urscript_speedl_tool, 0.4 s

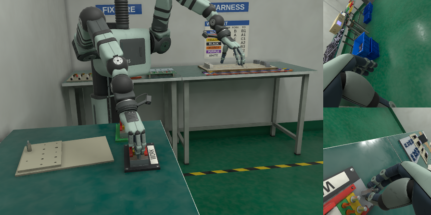R -78 360 808, 0 100 1, 37 1 -93, 4, tips 11 31 104, 20 48 106, 5 47 105, -8 34 49. L 310 180 1357, 0 100 0, -66 0 75, 81, tips 13 10 103, 18 -89 104, 3 -89 105, -11 -90 102. Base. Camera 416, -1 27 96, 100 3 0

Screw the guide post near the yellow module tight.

speedl(in_tool([0.001, 0.000, -0.003, -0.02, 0.00, 1.71]), a=5) # right
rq_move(255) # right
set_thumb([0.000, 0.000, 0.000]) # right
set_index([0.000, 0.000, 0.000]) # right
set_middle([0.000, 0.000, 0.000]) # right
set_ring([0.000, 0.003, -0.001]) # right
speedl(in_tool([-0.003, -0.001, 0.001, 0.00, 0.00, 0.00]), a=5) # left
rq_move(0) # left
set_thumb([0.000, 0.000, 0.000]) # left
set_index([0.000, 0.000, 0.000]) # left
set_middle([0.000, 0.000, 0.000]) # left
set_ring([0.000, 0.000, 0.000]) # left
set_base([0.000, 0.000, 0.000])
